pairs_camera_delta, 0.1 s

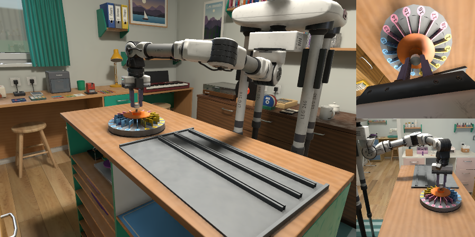R -179 -62 979, -3 96 29, 86 -12 50, 25. Base. Camera 336, 2 -96 -29

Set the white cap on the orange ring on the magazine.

position x=+0 y=+8 z=+2 grip=-25 | base forward=+0 left=+0 turn_left=+0.0
